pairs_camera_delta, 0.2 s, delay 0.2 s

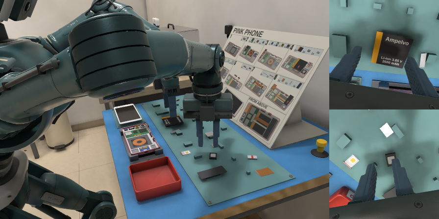R 109 79 626, 8 92 39, 98 0 -20, 25. L 18 -3 819, 10 91 41, 22 38 -90, 69. Base. Camera 376, -9 -91 -40

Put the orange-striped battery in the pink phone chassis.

R: position x=+11 y=+9 z=-7 rotation rx=+0.3 ry=+2.1 rz=+0.5 | L: position x=+4 y=+13 z=-9 rotation rx=+0.1 ry=+0.0 rz=-0.2 | base forward=+0 left=+0 turn_left=+0.0
